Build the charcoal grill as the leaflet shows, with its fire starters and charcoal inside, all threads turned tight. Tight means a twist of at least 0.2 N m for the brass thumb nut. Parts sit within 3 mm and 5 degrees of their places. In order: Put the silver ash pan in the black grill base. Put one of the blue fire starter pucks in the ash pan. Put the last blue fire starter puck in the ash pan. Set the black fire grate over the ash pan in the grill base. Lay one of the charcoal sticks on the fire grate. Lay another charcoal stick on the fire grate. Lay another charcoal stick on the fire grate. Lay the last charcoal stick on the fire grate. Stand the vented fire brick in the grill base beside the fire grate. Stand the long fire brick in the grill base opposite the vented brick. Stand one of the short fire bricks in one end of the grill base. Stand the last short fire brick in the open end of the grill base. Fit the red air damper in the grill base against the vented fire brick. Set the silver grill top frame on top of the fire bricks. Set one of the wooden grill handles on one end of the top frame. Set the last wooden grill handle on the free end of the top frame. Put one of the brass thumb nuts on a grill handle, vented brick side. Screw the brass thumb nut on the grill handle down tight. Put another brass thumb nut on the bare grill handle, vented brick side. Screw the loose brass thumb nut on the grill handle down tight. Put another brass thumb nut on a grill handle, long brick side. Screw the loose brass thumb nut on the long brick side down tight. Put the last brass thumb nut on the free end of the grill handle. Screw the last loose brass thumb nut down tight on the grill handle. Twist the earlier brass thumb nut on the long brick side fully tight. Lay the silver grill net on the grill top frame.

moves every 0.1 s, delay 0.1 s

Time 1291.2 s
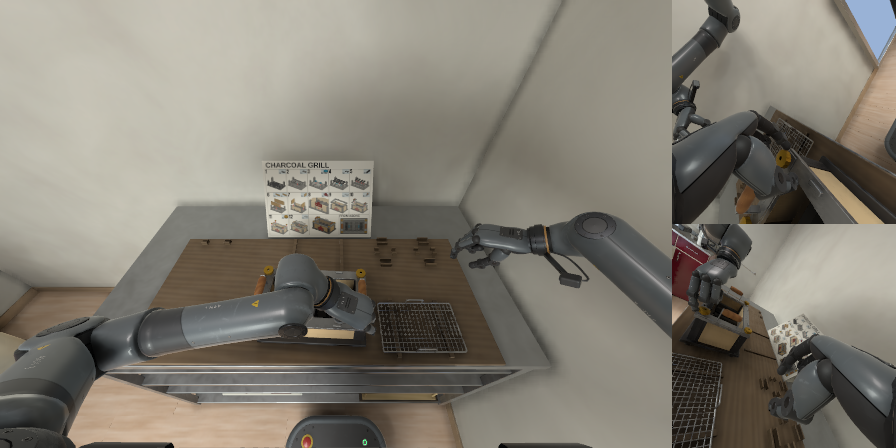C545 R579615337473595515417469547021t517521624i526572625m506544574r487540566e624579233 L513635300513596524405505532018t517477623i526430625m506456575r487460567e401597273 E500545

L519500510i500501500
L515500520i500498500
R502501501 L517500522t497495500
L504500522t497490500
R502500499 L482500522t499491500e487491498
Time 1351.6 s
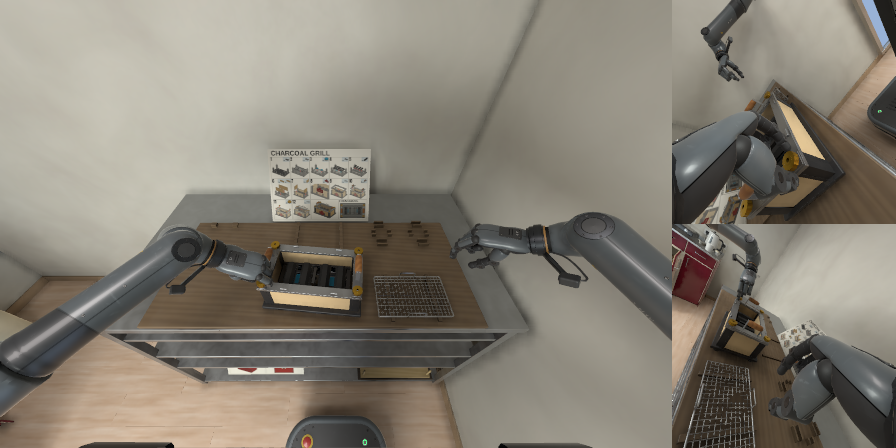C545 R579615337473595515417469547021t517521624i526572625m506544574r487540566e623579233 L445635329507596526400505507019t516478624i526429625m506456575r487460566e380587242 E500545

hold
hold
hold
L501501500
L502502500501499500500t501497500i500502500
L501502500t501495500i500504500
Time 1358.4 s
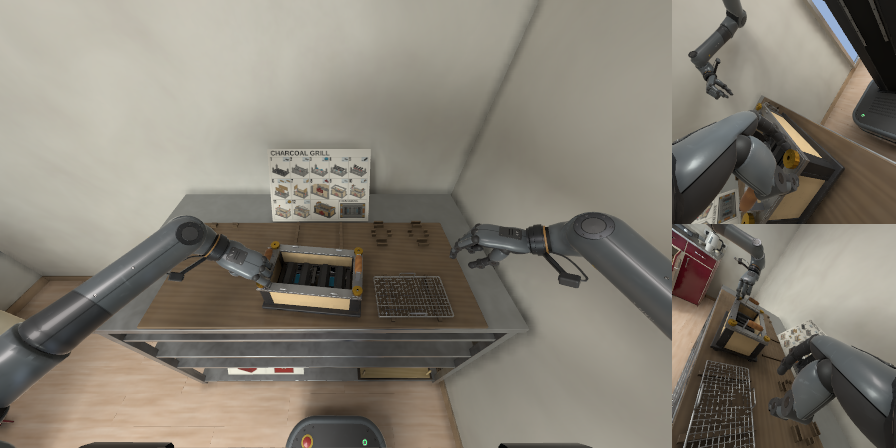C545 R579615337473595515417469547021t517521624i526572625m506544574r487540566e623579232 L445636329510596525402505519019t516478624i526429625m506456575r487460566e381588247 E500545

L499500500500482500500
L500500500500482500500
L501500499500482500500
L501500499500482500500
L500500500501482500500
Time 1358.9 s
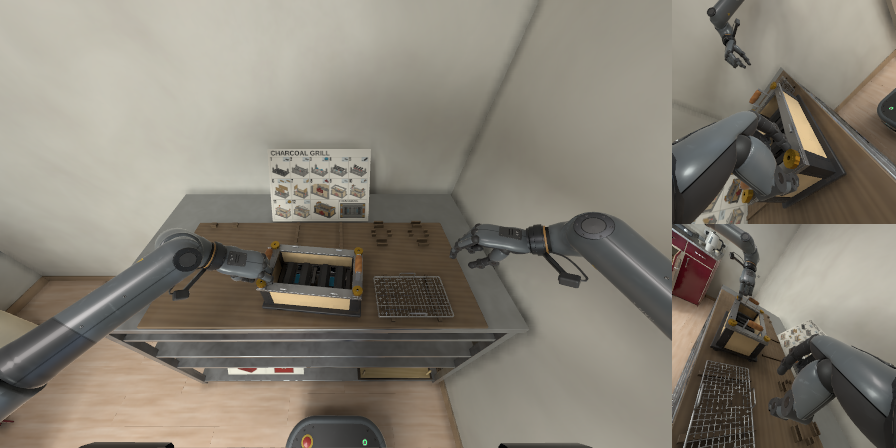C545 R579615336473595515417469547021t517521624i526572625m506544574r487540566e623579232 L445636329502596526401505489019t516478624i526429625m506456575r487460566e380587239 E500545

L500500500501482500500
L500500499500487500500
hold
hold
hold
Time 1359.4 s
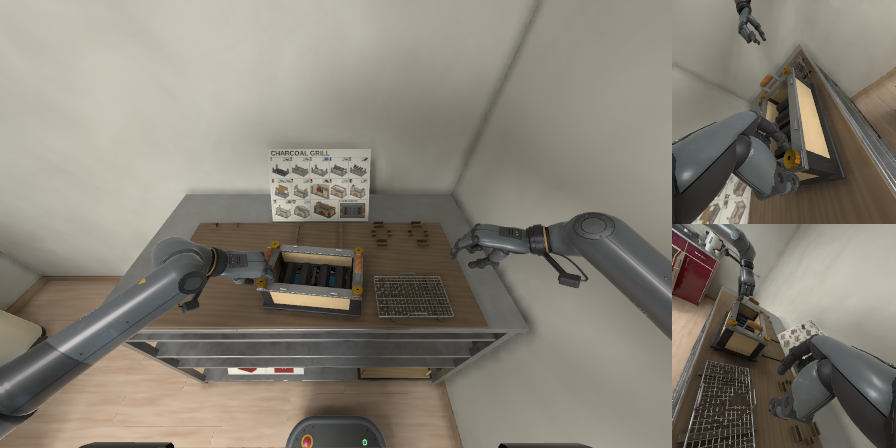C545 R579615337473595515417469547021t517521624i526572625m506544574r487540566e623579232 L445636329497596527404505471019t516478624i526429625m506456575r487460566e380588235 E500545

hold
hold
L502500499
L503501498501501500500t501497500i500503500
L503501499t500495500i499506500
Lt500495500
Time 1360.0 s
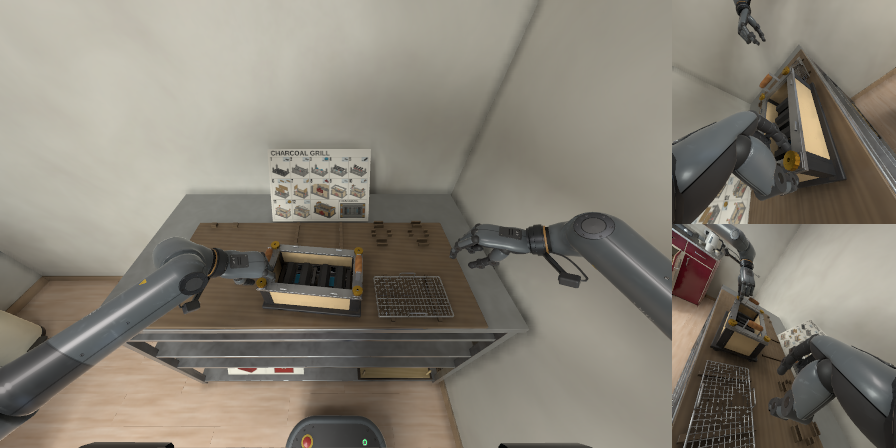C545 R579615336473595515417469547021t517521624i526572625m506544574r487540566e623579232 L446636329497596527404505472017t517477624i526431625m506456575r487460566e380588235 E500545

Lt500496500i500506500
Lt500501500i499506500
Lt501495499i500506498
Lt502481495i499518493m500500498r500500498
L499501500t504468488i498529485m500500497r500500497
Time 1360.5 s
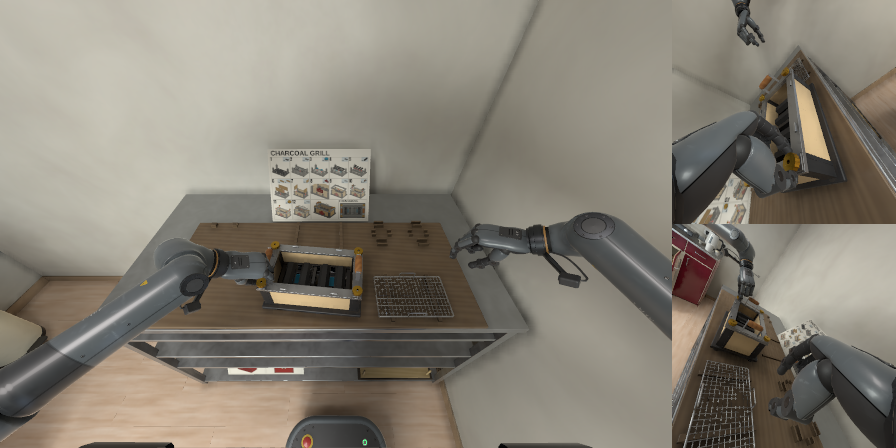C545 R579615336473595515417469547021t517521624i526572625m506544574r487540566e623579232 L446636329497596527404505472010t517473623i525437625m506456574r487460566e380589235 E500545

Lt504465486i497532483m500500497
Li497533483m500500497r500500497
Lm500500497r500500497
Lm500500497
Lt506466486m500500497r500500497
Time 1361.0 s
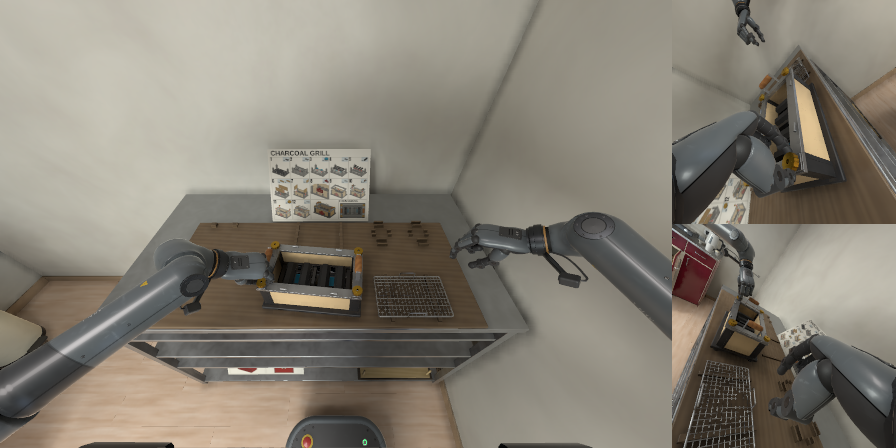C545 R579615337473595515417469547021t517521624i526572625m506544574r487540566e623579233 L446636329497596527404505472008t515471623i525438625m506456569r487460561e380589234 E500545

L499500500500502500500
L499500500500507500500m500500497r500499497
L499500500500513500500
L499500500500516500500t506467486m500500497r500499498
L499500500500517501500
L499500500500517501500
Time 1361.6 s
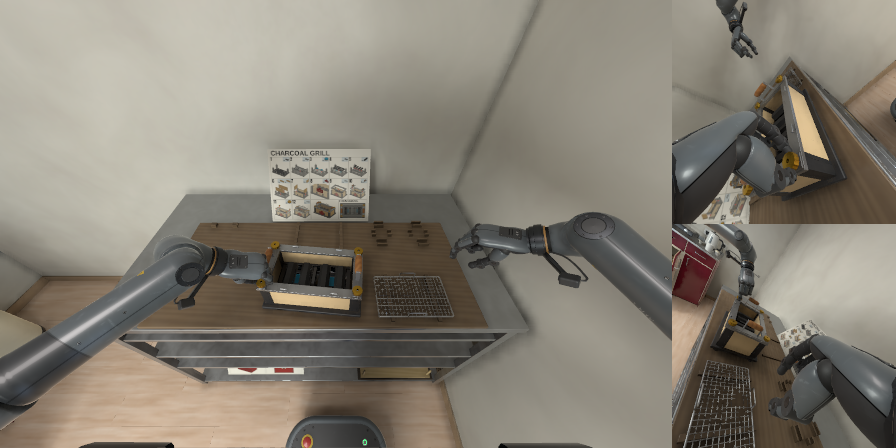C545 R579615336473595515417469547021t517521624i526572625m506544574r487540566e623579232 L446636329502596528401506489008t517471623i525437625m506456565r487459557e379586239 E500545

L500500499499516500500i497534482m500499499r500499499
L500500500500498500500
hold
hold
hold
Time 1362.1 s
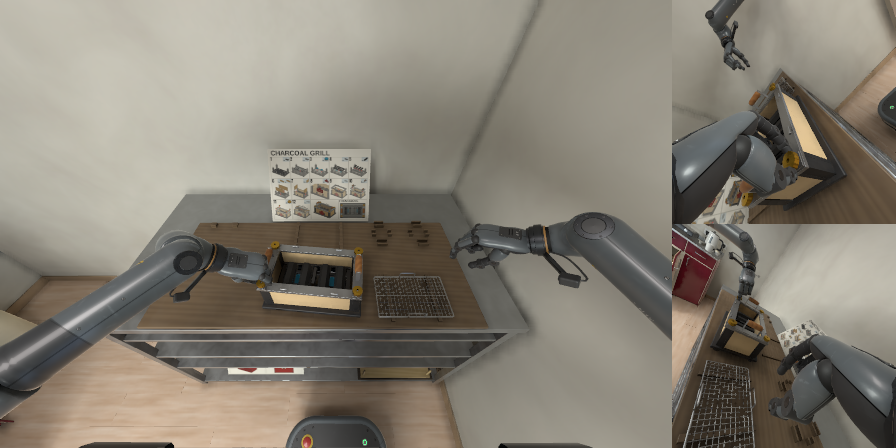C545 R579615337473595515417469547021t517521624i526572625m506544574r487540566e623579233 L446636329504596528400505496009t517471623i525436625m506455564r486458556e379586240 E500545

hold
L500500500500501500500
L500500500500504500500
L500500500500508500500
L500500500500511500500
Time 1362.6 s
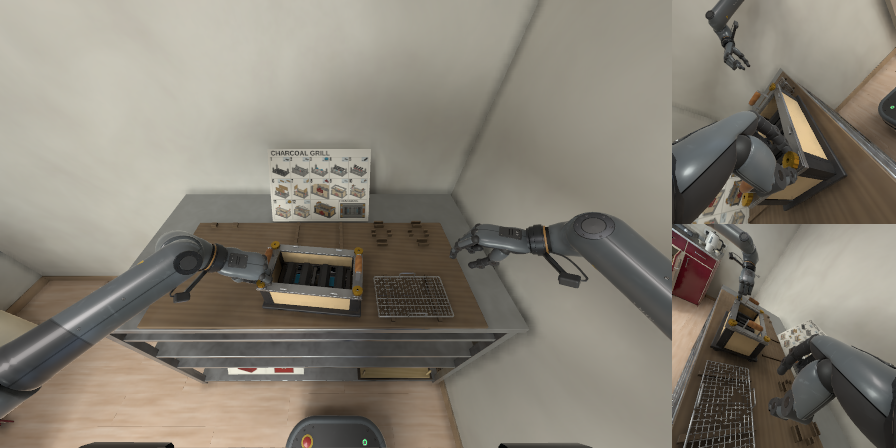C545 R579615337473595515417469547021t517521624i526572625m506544574r487540566e623579233 L446636329505596528400505499009t518471623i525436625m506455564r486458556e379586241 E500545

L499500500500511500500
L499500500500509501500
L500500500500506501500t501468486
L499500500500505500500
L499500500500504500500
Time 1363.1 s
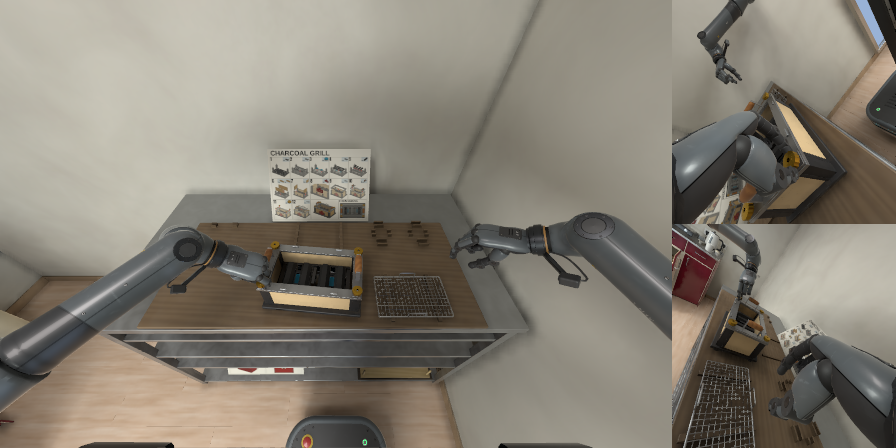C545 R579615337473595515417469547021t517521624i526572625m506544574r487540566e623579232 L446636329508596527401505513009t519471623i525436625m506455564r486458556e379586244 E500545

L499500500500504500500
L500500500500500500500
hold
Lt499468487
hold
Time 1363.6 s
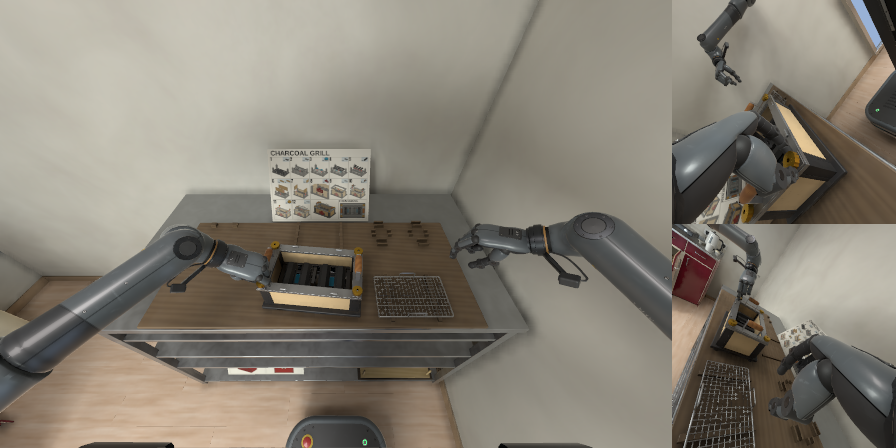C545 R579615337473595515417469547021t517521624i526572625m506544574r487540566e623579232 L446636329509596527401505514009t518471623i525436625m506455564r486458556e380586244 E500545

hold
Lt499471489i497532485
Lt500486496i499515495
Lt501500500i500499500
Lt500501500
Lt499502500i500499500
Lt499502500i500499500
Lt500503500i500497500
Lt499506500i500494499m500501505r500501504
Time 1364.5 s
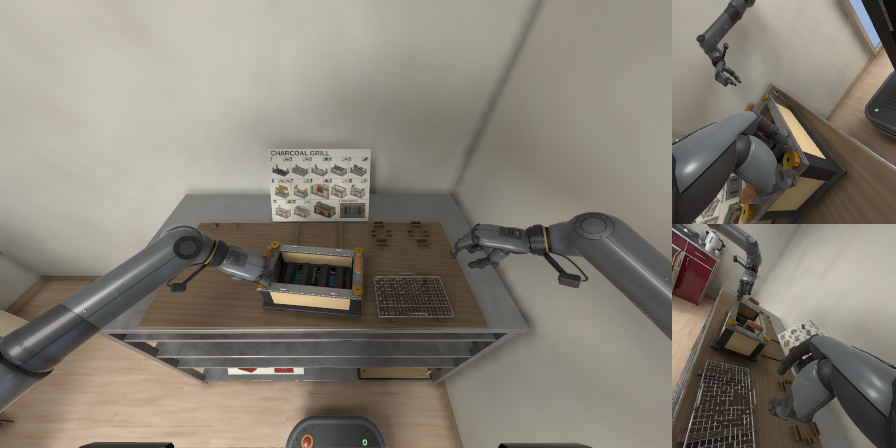C545 R579615336473595515417469547021t517521624i526572625m506544574r487540566e623579232 L446636329509596527401505515014t518474623i525433626m506455564r486458556e380586244 E500545

Lt499505500m500500506r500502506
Lt499503500i500497499m500500506r500502508
Lm500500506
L500491500t499500500m500501505r500500504
L500480499500499500500t499501500i500499500
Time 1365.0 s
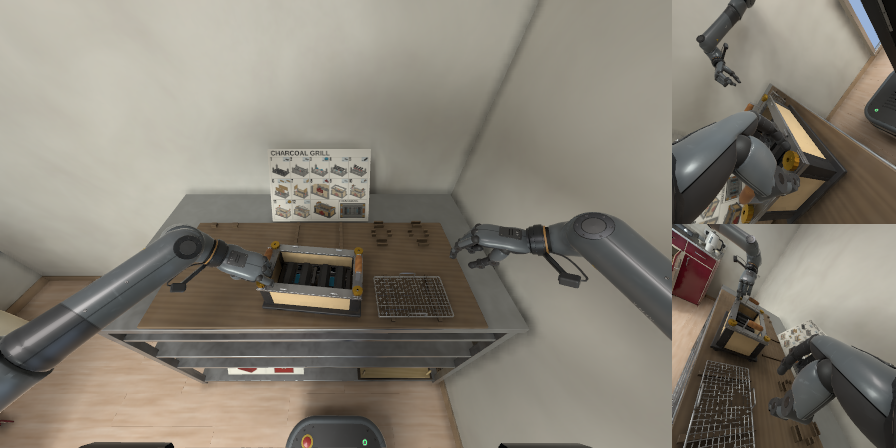C545 R579615336473595515417469547021t517521624i526572625m506544574r487540566e623579232 L446636329509596527401505515021t517479623i526428624m506456572r487460565e379586244 E500545

L509469499500496500500m500500502
L521464497499492500500r500500501
L535472496500491500500
L547487496500491500500
L553497496500492499500
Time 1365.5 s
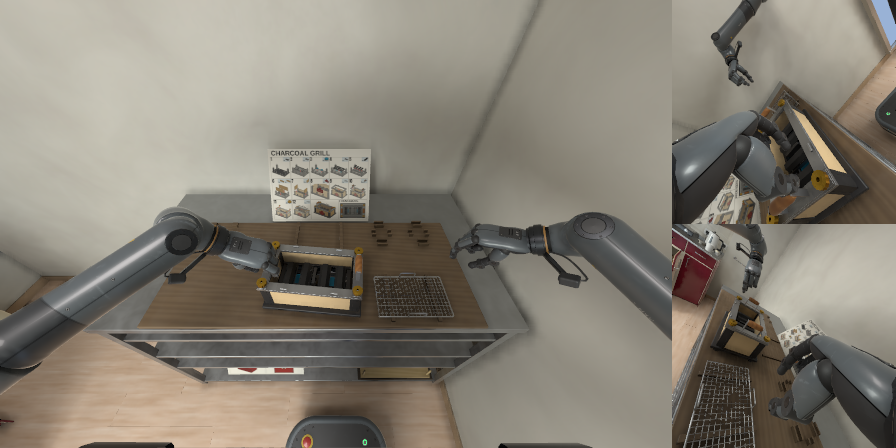C545 R579615337473595515417469547021t517521624i526572625m506544574r487540566e623579233 L457621328506596527400505504022t517480623i526427624m506456575r487460567e380584249 E500545

L554501496500492499500
L554502495500492499500
L554502494500492500500
L554501494500493500500
L555501494500493500500
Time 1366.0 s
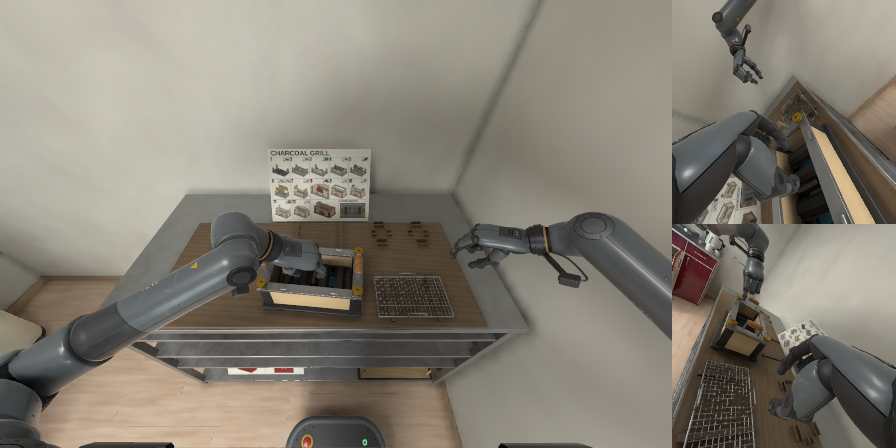C545 R579615337473595515417469547021t517521624i526572625m506544574r487540566e623579232 L485622326501596527401505488022t517480623i526427624m506456575r487460567e393596263 E500545

L554504495500492499500
L551507495500492499500
L539513496500493500500
L522520498501494500500
L508517499501496500500
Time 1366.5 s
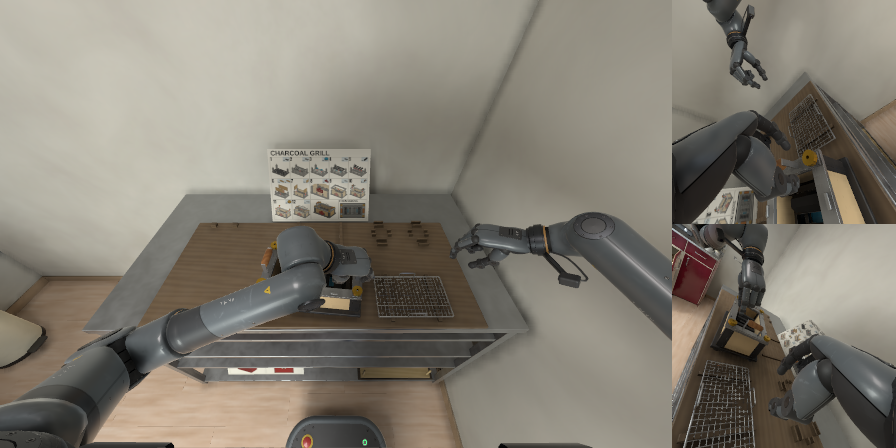C545 R579615336473595515417469547021t517521624i526572625m506544574r487540566e623579232 L510626325498596527403505475022t517480623i526427624m506456575r487460567e411607271 E500545

L501508499
hold
hold
hold
hold
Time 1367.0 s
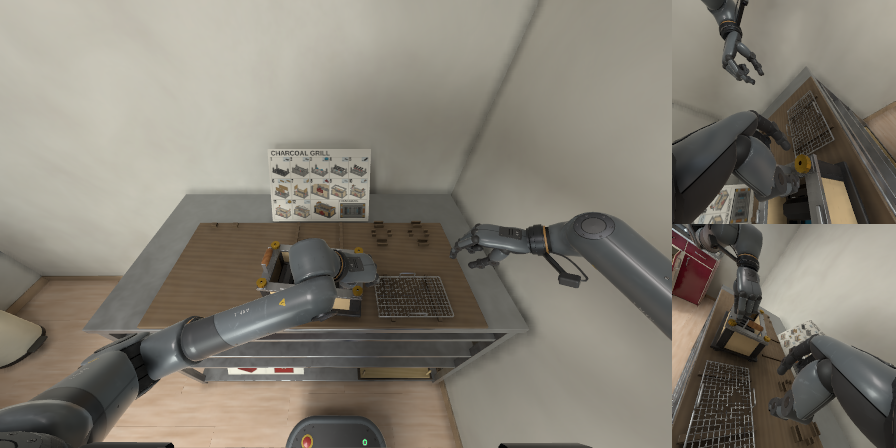C545 R579615336473595515417469547021t517521624i526572625m506544574r487540566e623579232 L511630325497596527404505473022t517480623i526427624m506456575r487460567e412608270 E500545

hold
hold
L500507501500499499500t500499500
L500513501t501493499i500506499m500500499r500500499
L500515500t500498500i500501500m500500501r500501500
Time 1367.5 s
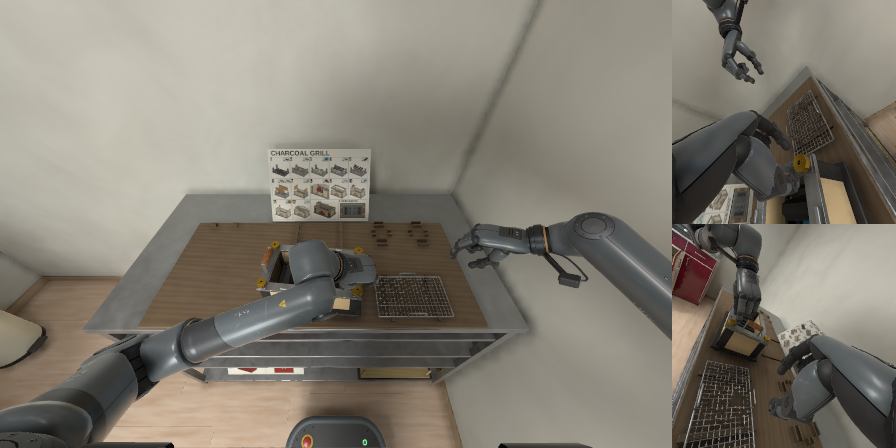C545 R579615336473595515417469547021t517521624i526572625m506544574r487540566e623579232 L511632325498596527404506472020t517478623i526428624m506456575r487460566e412608269 E500545

L500513500499499500500t500493499i499506499m500500499r500500499
L500508500t499503501i500498501m500500501r500500501
Lt500503501
hold
L500500500
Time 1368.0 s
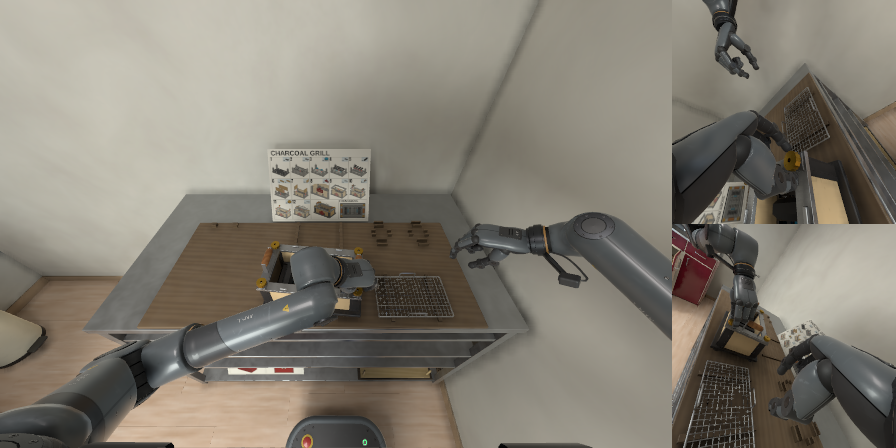C545 R579615336473595515417469547021t517521624i526572625m506544574r487540566e623579232 L511636325497596526404505471020t517478624i526428625m506456575r487460567e412609268 E500545

hold
L500501499501500500500
L500502497t500496500i500503500
Lt500494500i500505500
L500501499t500494500
Lt500495500i500505500
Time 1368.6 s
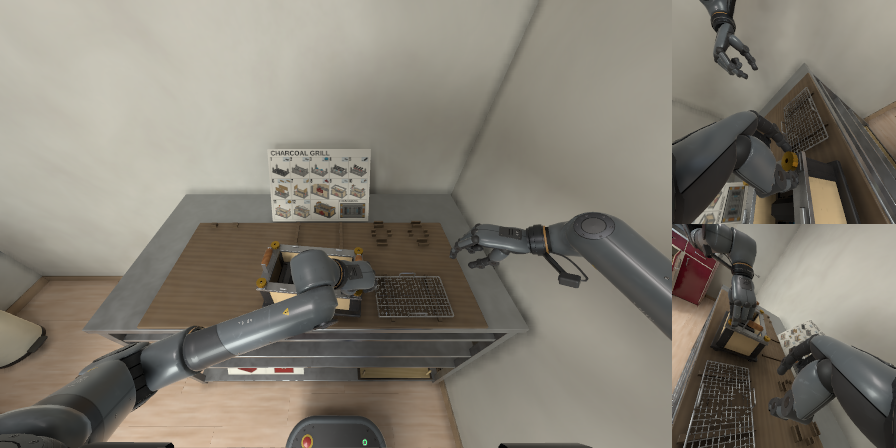C545 R579615337473595515417469547021t517521624i526572625m506544574r487540566e623579232 L511637324497596527404506471013t517474624i525433625m506456575r487460567e412610267 E500545

Lt500498500i500505500
Lt500501500i500505500
Lt501487496i499512496m500500498r500500498
Lt503473490i498523490m500500497r500500497
Lt504463484i497532483
Lt505465485m500500497r500500497
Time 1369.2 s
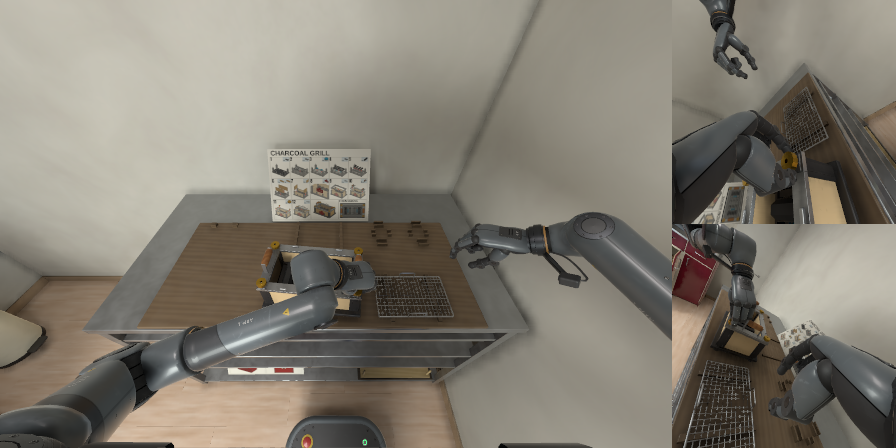C545 R579615337473595515417469547021t517521624i526572625m506544574r487540566e623579232 L511637324497596527405506471008t515470623i525437624m506456573r487460564e412610267 E500545

Lt506465485i497532484m500500497r500500497
Lm500500497r500500497
Lm500500497r500500497
L500499501500502500500
L500499501501507500500t507465485m500500497r500500497
L499499501501513501500
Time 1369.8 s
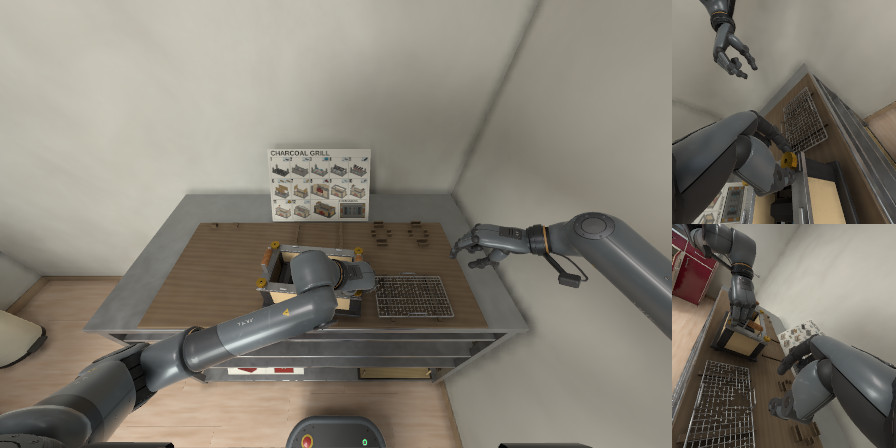C545 R579615337473595515417469547021t517521624i526572625m506544574r487540566e623579233 L511637324498596527404506473008t515470623i525437624m506456568r487460560e411609268 E500545

L499499501500516501500m500500497r500499498e492488511
L499499501500516500500
L499499500500516500500
L499499500500516500500t505466485i497533483m500499498r500499499
L499499500500513500500
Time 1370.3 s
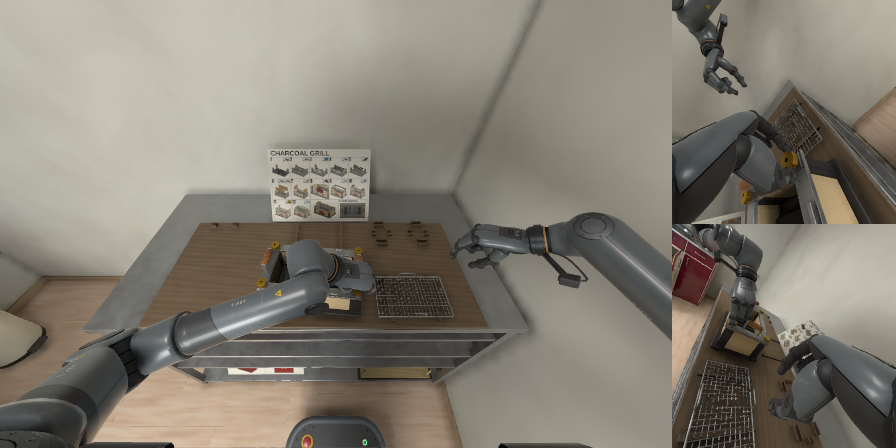C545 R579615337473595515417469547021t517521624i526572625m506544574r487540566e623579232 L511637324505596528400506500008t517470623i525436625m506456565r487459558e407603273 E500545

L499499500500509500500
L499499500500506500500
L499500500500506500500
L499500500499506500500
L499499500499506501500
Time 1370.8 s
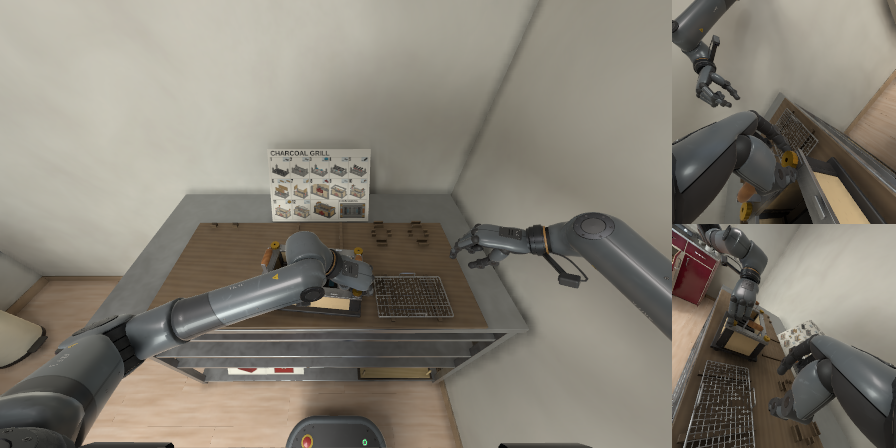C545 R579615337473595515417469547021t517521624i526572625m506544574r487540566e623579232 L511637324509596527401506514008t518470623i525436625m506455563r487458557e406600276 E500545

L499500500500506501500
L499500500500506500500
L499500500500498500500
hold
hold
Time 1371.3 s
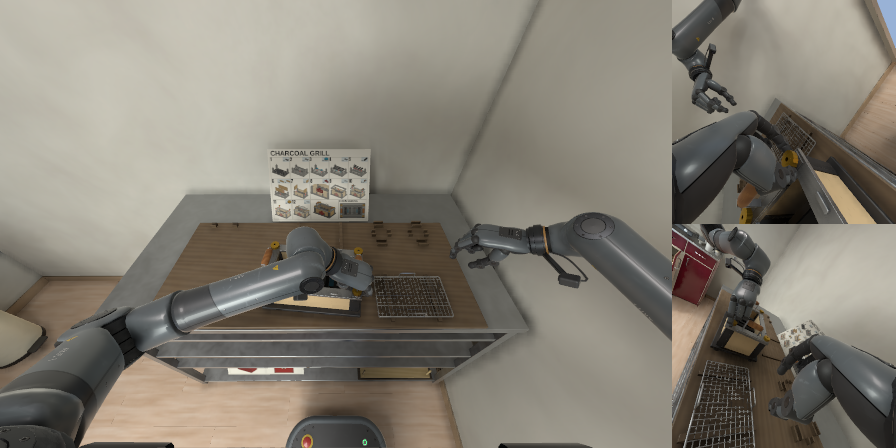C545 R579615336473595515417469547021t517521624i526572625m506544574r487540566e623579232 L511637324510596526401506516008t518470623i525435625m506455563r487458557e406599277 E500545

hold
hold
L499500500500503500500
L499499500500507500500
L499500500500510500500
L499500500500511500500
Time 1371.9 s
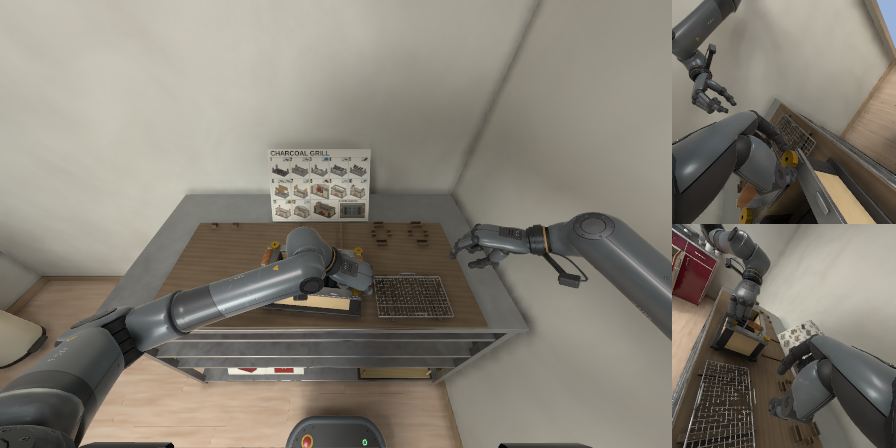C545 R579615336473595515417469547021t517521624i526572625m506544574r487540566e623579232 L511637324512596525403506523008t518470623i525435625m506455563r487458557e405597278 E500545

L499500500500511500500
L499500500500511501500
L499500500500509501500t502467486r500499500
hold
hold
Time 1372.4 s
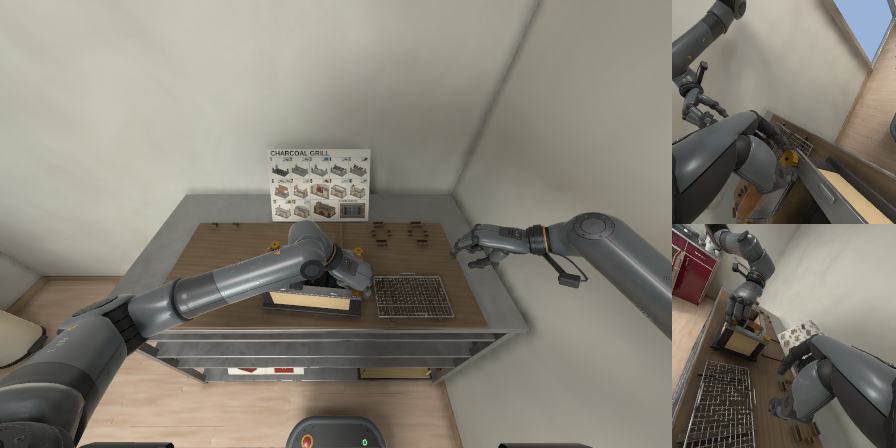C545 R579615336473595515417469547021t517521624i526572625m506544574r487540566e623579232 L511637324515596523407505537008t519470623i525435625m506455563r486457557e406595281 E500545

hold
Rt500497500i500504501m500500503r500500501
Rt500488501i501515502m500501518r500499512
Rt500476500i502523501m500520540r500508536
Rt501474499i503528497m500550544r497542552
Rt500477497i502519497m500560530r496559542
Rm500544510r495555518
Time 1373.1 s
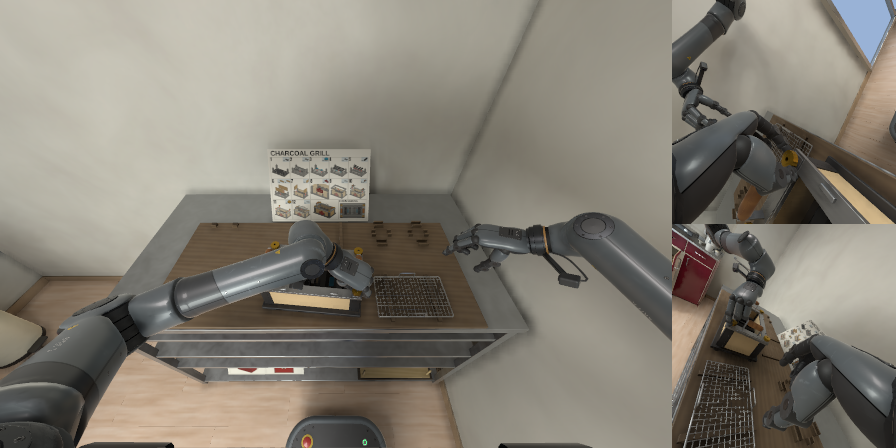C545 R579615337473595515417469547074t517496624i528599625m506575621r486561615e623579232 L511637324515596523407505537008t519470623i525435625m506455563r486457557e406595282 E500545

Ri500504499r498526501 Lt500467486
Ri500501500m500507500r499514497
Rm500503500
Rm500501500
hold
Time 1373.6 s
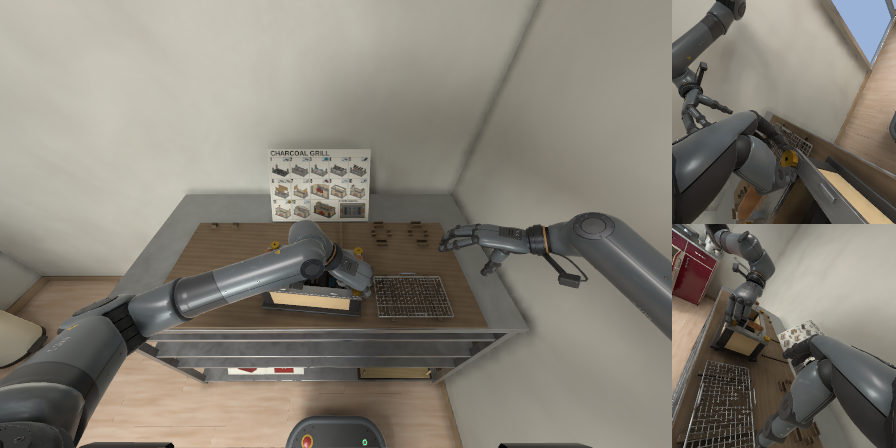C545 R579615337473595515417469547096t516487622i529605624m506607625r482607621e623579232 L511637324515596523407505537008t517470623i525435625m506455563r486457557e406595281 E500545

L499500500500502500500t501476491i498525489
Lt500493498i499508498
Lt500501500i500499500
Lt500502500i500499500
Lt500502500i500499500
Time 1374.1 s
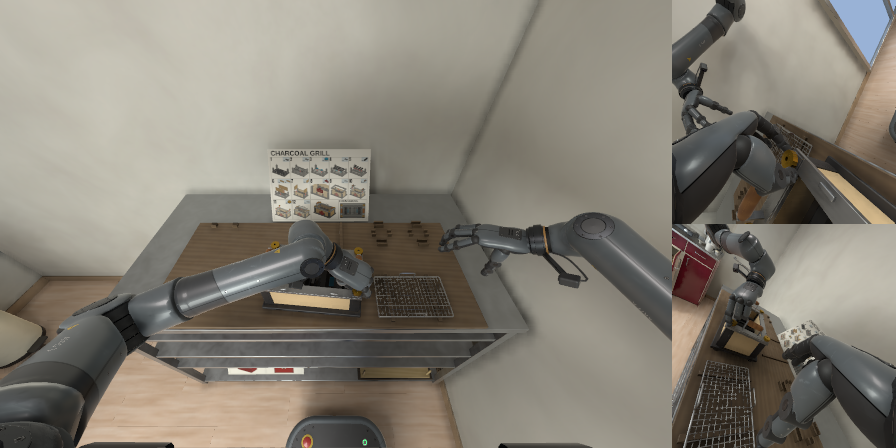C545 R579615336473595515417469547096t516487622i529605624m506607625r482607621e623579232 L511637324515596523408506538012t517472623i525432625m506455563r486457557e406595282 E500545

Lt500502500i500499500
Lt500507500i501496499m500501502r500501502
Li501494499m500501506r500501505
Li500496499m500502507r500501505
Li500499500m500501507r500501505
R500498500500501500500 Li500502500m500500506r500501505
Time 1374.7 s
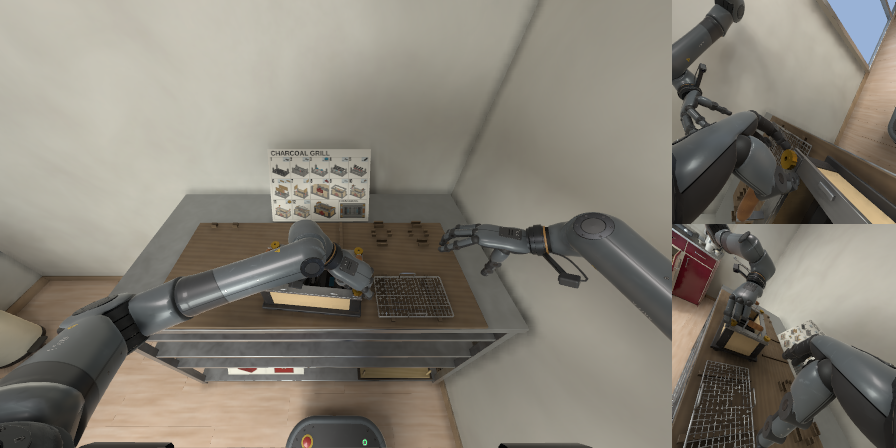C545 R579615336473595515417469547096t516487622i529605624m506607625r482607621e623579232 L511637324515596523408505539020t517478623i526427624m506457569r487458561e406595282 E500545

R499491500499505499500 Lr500501504
R497486502498510499500t500510502i500497501m500497500r500496500
R493490504498514498500t500515502i499491501m500491500r501490500
R489501507498516498500t500517502i499488501m500489500r501487500 Lr500500501
R484516510498517498500t500512500i499489500m500489500r501487500
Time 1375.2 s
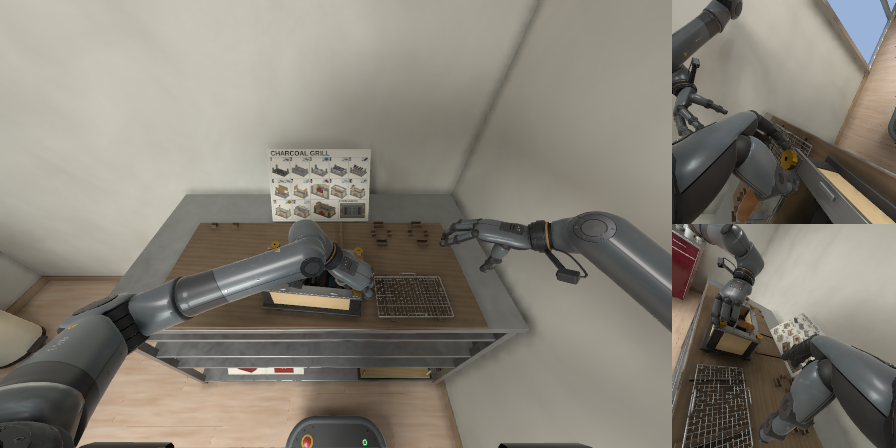C545 R577612338479596516427473563080t517501624i528596625m506599625r483597621e625574230 L511637324515596523408505539020t517479623i526429625m506456574r487460566e407595282 E500545

R481528512498518498500t500511500i499491500m500488500r501487500
R480532513498517498500t500511500i499490500m500488500r501487500 L500500500
R480533513498517499500t500514500i499490500m500488500r501488500
R480534513499517499500t500513500i499491500m500488500r501488500
R479534513499518498500i499490500m500488500r501488500
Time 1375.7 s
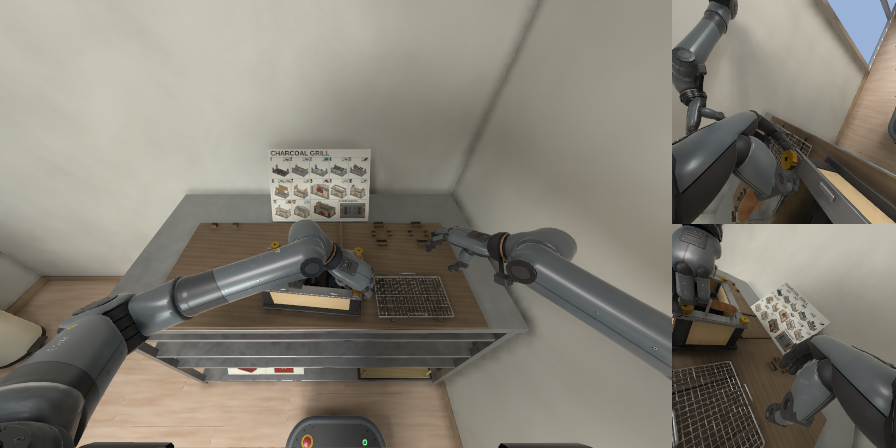C545 R568627344486598517448478582049t517517624i527582625m506583625r484580621e623580235 L511637324515596523408505539020t517479623i526429625m506456574r487459567e406595282 E500545

R479534513498518498500t500502500i499488500m500488500r500495500
R479534513498518498500t500502500i499493500m500494500r500495500 L499497500500499500500
R480535513498518497500t500499499i500497499m500499499 L497485500499497499500
R481533512498517497500t501508498i500495498m500498499 L492473501498495498500
R485528508498513498500t500502500i500498500m500498500 L478468501497493497500
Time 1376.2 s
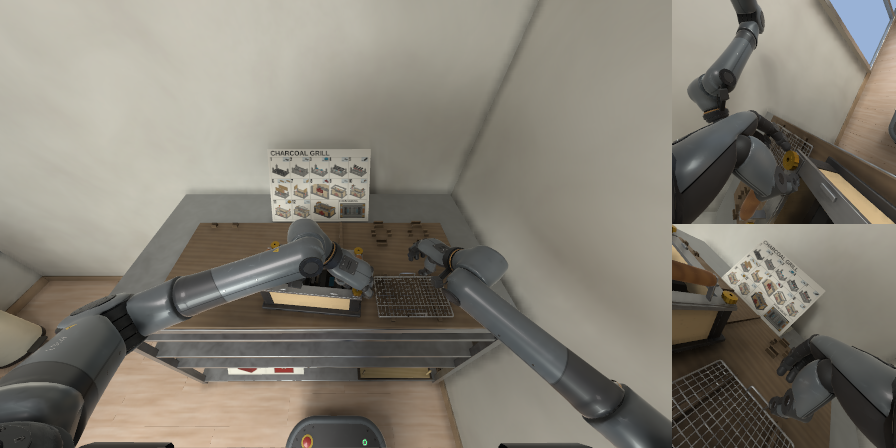C545 R557645351495599516476483596032t517523623i526570625m506571624r485569621e604607239 L510632324515596523407507536020t517479623i526429625m506456574r487459567e404593281 E500545

R490521505499509499500t500504500i500497500 L464470501496491496500
R495512501499505499500t501511497i499493498m500496499 L453479502496490497500
R498504500500502499500t500499500i500501500m500499500 L448487502497491497500
R500500500i500503501 L446491503497491497500
L446492503496491497500
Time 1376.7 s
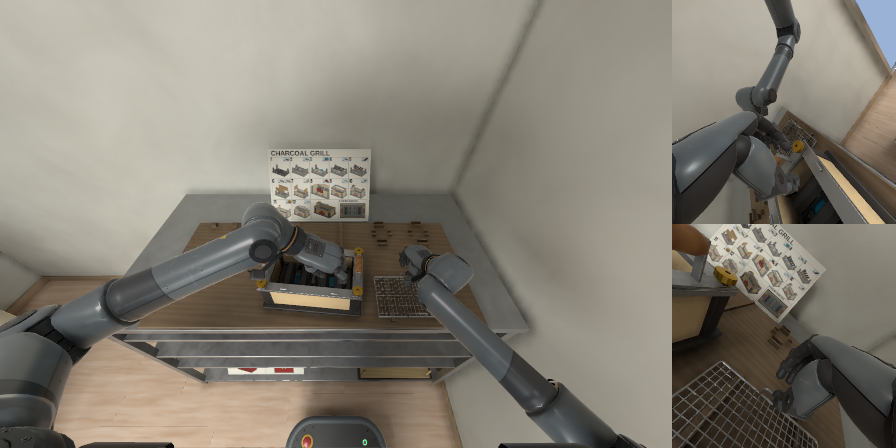C545 R554652353499599515488485598020t517530622i525566624m506567624r485569621e598612241 L489620325518596520403514520020t517479623i526429625m506456574r487459567e387585266 E500545

L447492503496491497500
Rm500501500 L447492503497491497500
L446491503497491497500
L445491503496491497500
L446492503496492497500
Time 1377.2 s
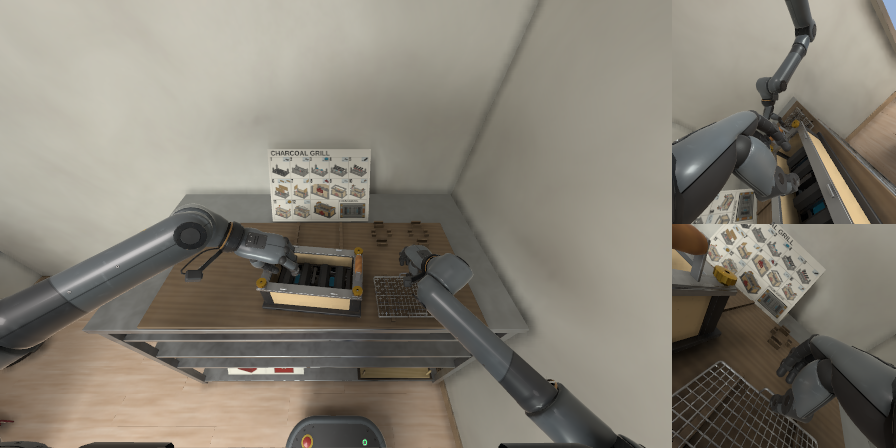C545 R554652353499599515488485598027t517525623i525569625m506569624r485569621e598612241 L460616326521596518402521502020t517479623i526429625m506456574r487459567e375572247 E500545

L446492504496492498500
L446492504496491498500
L446492503497491497500
L445492503497491497500
L445493503496491497500
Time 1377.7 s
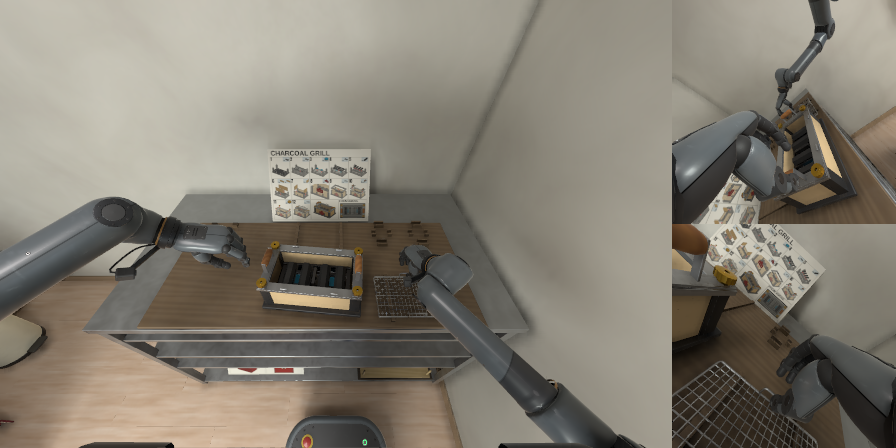C545 R554652353498599515488485598027t517525623i525569625m506569624r485569621e598612241 L431611326524596516405526485020t517479623i526429625m506456574r487459567e372567233 E500545

L445493503496491497500
L446495503496491497500e500500491
L448501502496490497500e500500494
L453509502496490497500e501504496
L469519501496492498500e502508497
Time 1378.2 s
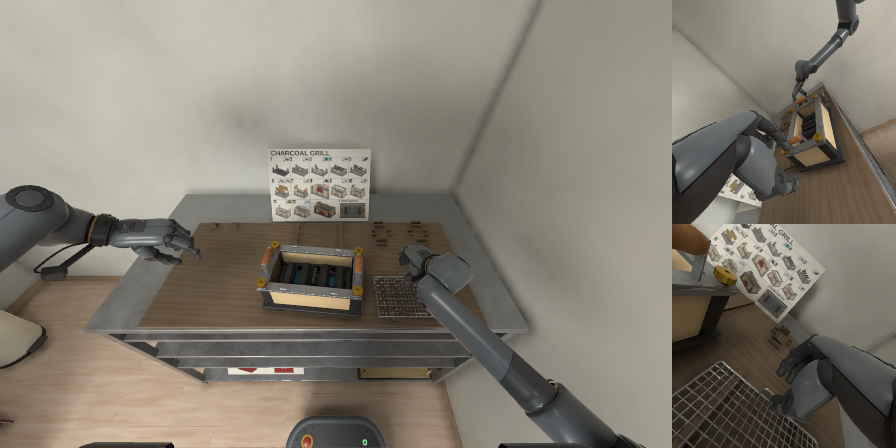C545 R554652353499599515488485598027t517525623i525569625m506569624r485569621e598612241 L403608327527595514411531467020t517479623i526429625m506456574r487459567e373568228 E500545

L486523501497494499500e502508499
L497516501e501504499
L500505500500499500500
L501500500
hold
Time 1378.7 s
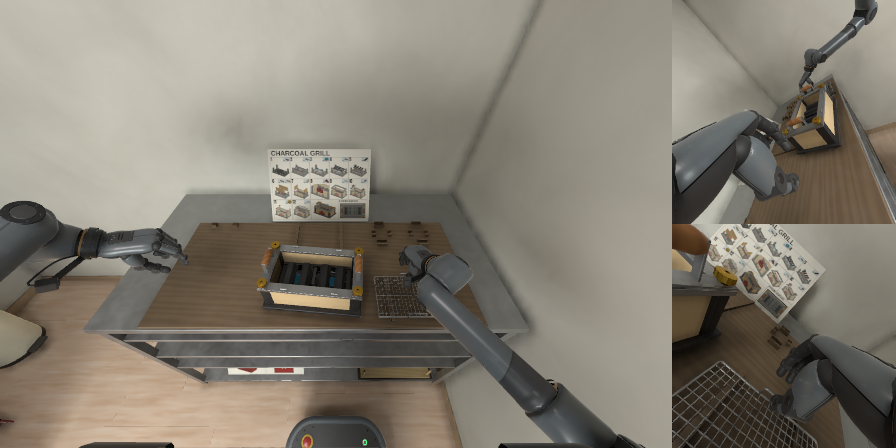C545 R554652353499599515488485598027t517525623i525569625m506569624r485569621e598612240 L397616327528595513414531460020t517479623i526429625m506456574r487459567e373570228 E500545

hold
hold
hold
hold
R501508499
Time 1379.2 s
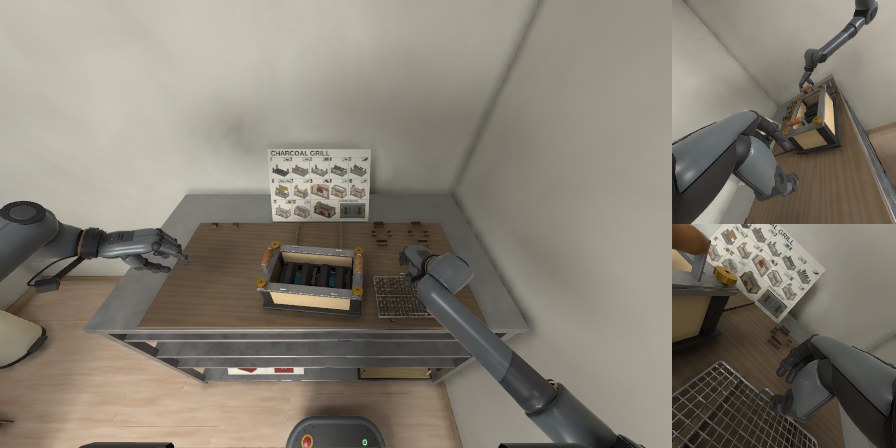C545 R554652353499599515488485598027t517525623i525569625m506569624r485569621e598612241 L397616327528595514414531460020t517479623i526429625m506456574r487459567e373570228 E500545

R501517499500500501500
R501521499
R501520500
R500515500
R500509500
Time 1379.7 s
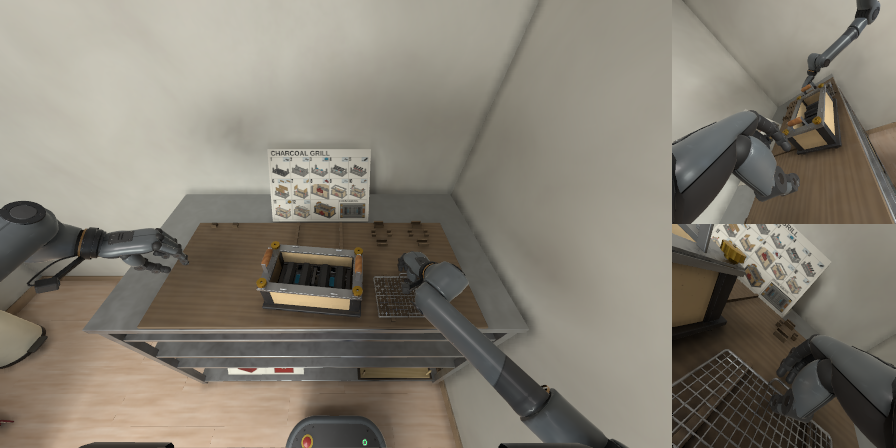C545 R554662353498599515488485598027t517525623i525569625m506569624r485569621e596614239 L397616327528595514414531460020t517479623i526429625m506456574r487459567e373570228 E500545

hold
hold
Rt500500501i500496500m500497500r500498500
Rt500503501i499494500m500495500r500495500
R501504500i499494500
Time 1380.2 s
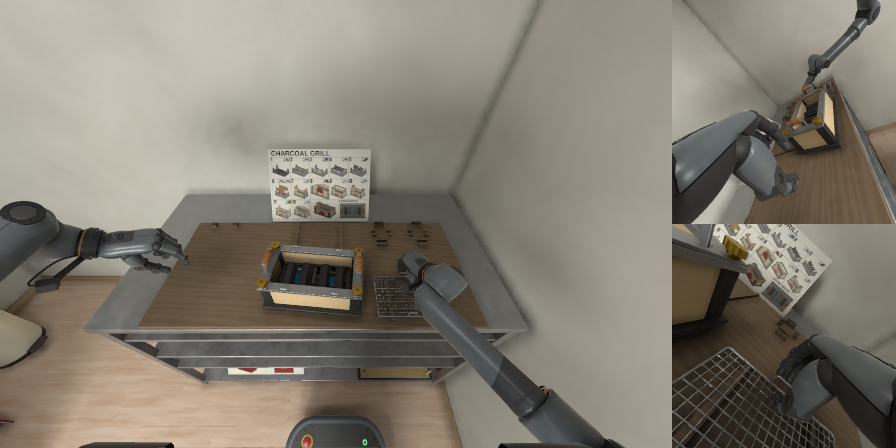C545 R554662353498599515488485598022t517528623i525566625m506566624r486567621e596614240 L397616327528595514414531460020t517479623i526429625m506456574r487459567e373570228 E500545

Rt500503500i499494499m500495500r500495500
Rt500504500i500498499m500495500r500495500
Rt500504500m500495500r500495500
Rt500504500m500495500r500495500
Rt499504500m500501500r500500499
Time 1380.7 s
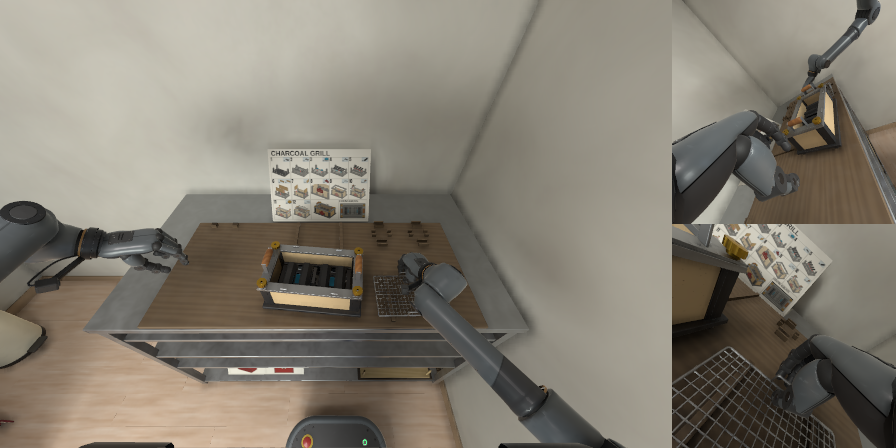C545 R555662353498599515488485598012t517533623i525563625m506560625r486560621e596614240 L397616327528595514414531460020t517479623i526429625m506456574r487459567e373570228 E500545

Rt499504500i500500501r500501500
Rt499504500
Rt500504500
Rt500504500i500499499
Rt500503500
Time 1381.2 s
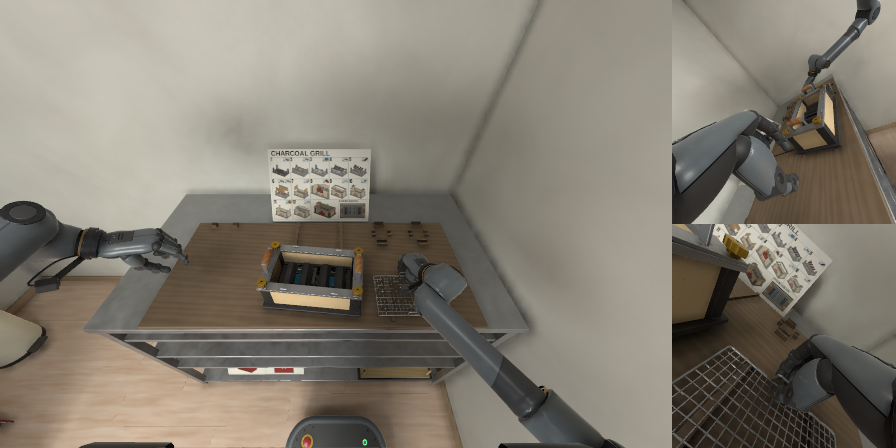C545 R555662353498599515488485598007t517540623i525565625m506562625r486562621e595614239 L397616327528595514414531460020t517479623i526429625m506456574r487459567e373570228 E500545

Rt499503500
Rt500504498i499493498m500497499r500498499
Rt502516493i499486496m500494498r500497499
Rt504527486i498479493m500490496r500495498
Rt502518490i499487495m500494497r500497499
